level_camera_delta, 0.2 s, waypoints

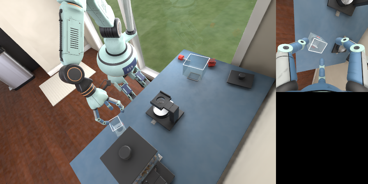R -239 533 306, 31 93 -20, 45 -33 -83, 81, tips 0 -48 147, 42 24 147, -42 24 147. Base. Camera 686, -17 78 60, 98 22 0

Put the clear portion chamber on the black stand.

R481502486501501500501t500500500i500500500m500500500 B500500500
